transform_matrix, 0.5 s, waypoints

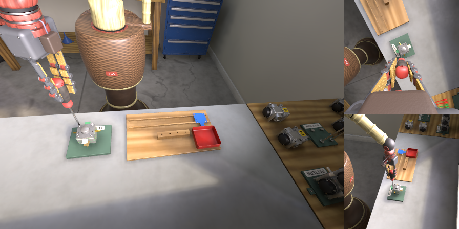R 590 -54 256, 3 0 -100, 96 -28 3, 31. Camera 952 172 601, -61 17 -77, 12 98 13
matrix: 0.280 0.960 0.029 0.590 0.960 -0.280 -0.002 -0.054 0.006 0.029 -1.000 0.256; gripper: 0.031

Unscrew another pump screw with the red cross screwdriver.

matrix: 0.998 0.061 0.014 0.594 0.062 -0.998 -0.026 -0.055 0.012 0.027 -1.000 0.256; gripper: 0.022
